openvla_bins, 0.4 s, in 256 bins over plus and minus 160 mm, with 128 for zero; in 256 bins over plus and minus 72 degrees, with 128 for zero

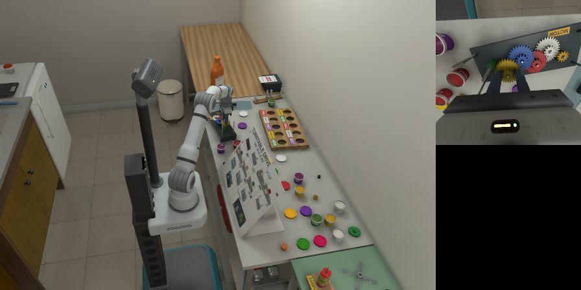R 49 -161 2197, -1 74 68, -24 -66 71, 30. Base. Camera 1462, 1 -74 -67

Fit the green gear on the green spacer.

131 86 87 130 130 123 69 128 128 128
